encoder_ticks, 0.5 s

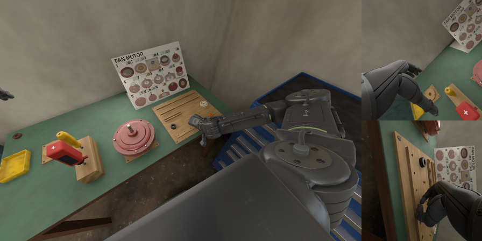R joints 57 73 -99 130 0 -60 48, 423 -288 11, 28 -46 -84, 85 52 0, 0, tips 14 30 90, 15 47 92, 6 36 57, -8 34 50, -18 34 46. L joints 147 61 -129 114 91 -67 49, 502 270 348, 0 0 -100, -100 0 0, 81, tips 13 10 103, 18 -89 104, 3 -90 105, -11 -90 102, -24 -88 86. Torso joints 713. Base. Camera 118 -33 567, 53 -27 -80, -46 -89 0
2695,2876,919,3530,2052,1360,2599,0,14,30,90,15,47,92,6,36,57,-8,34,50,-18,34,46,3720,2739,585,3341,3079,1285,2611,81,13,10,103,18,-89,104,3,-90,105,-11,-90,102,-24,-88,86,713,0,0,2048

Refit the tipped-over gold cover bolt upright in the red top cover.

2755,2944,943,3479,2340,1583,2509,0,15,33,89,17,44,90,6,36,56,-8,35,50,-18,34,45,3720,2739,585,3341,3079,1285,2611,81,13,10,103,18,-89,104,3,-90,105,-11,-90,102,-24,-88,86,713,0,0,2048
